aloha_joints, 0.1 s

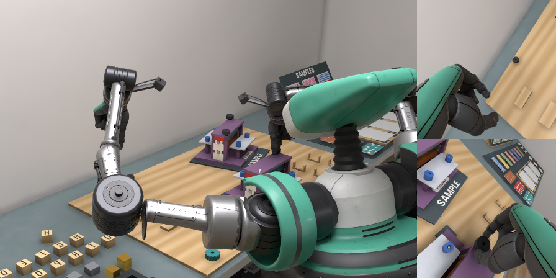R joints 145 31 -113 103 87 -98 116, 556 -138 951, 1 0 -100, 60 -80 0, 12, tips 16 28 124, 15 65 125, 6 44 63, -10 41 57, -22 41 51. L joints 125 70 -74 95 86 -87 19, 571 360 1052, 0 0 -100, -100 9 0, 15, tips 15 -26 124, 15 -68 126, 7 -44 74, -10 -40 66, -22 -39 60. Torso joints 124. Base. Camera -663 769 1566, 82 -45 -37, -47 -88 2
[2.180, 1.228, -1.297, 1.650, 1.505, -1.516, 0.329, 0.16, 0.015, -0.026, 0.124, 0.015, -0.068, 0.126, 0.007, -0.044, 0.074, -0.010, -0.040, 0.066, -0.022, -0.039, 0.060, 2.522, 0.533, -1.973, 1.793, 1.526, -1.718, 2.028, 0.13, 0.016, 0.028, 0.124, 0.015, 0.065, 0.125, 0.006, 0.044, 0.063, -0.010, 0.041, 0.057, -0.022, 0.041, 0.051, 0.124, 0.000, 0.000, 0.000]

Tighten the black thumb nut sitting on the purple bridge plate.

[2.180, 1.228, -1.297, 1.651, 1.506, -1.517, 0.330, 0.16, 0.015, -0.026, 0.124, 0.015, -0.068, 0.125, 0.007, -0.044, 0.073, -0.010, -0.040, 0.066, -0.021, -0.039, 0.059, 2.514, 0.511, -1.970, 1.764, 1.542, -1.751, 2.061, 0.13, 0.020, 0.027, 0.124, 0.015, 0.066, 0.125, 0.006, 0.044, 0.064, -0.010, 0.041, 0.058, -0.022, 0.041, 0.053, 0.124, 0.000, 0.000, -0.001]
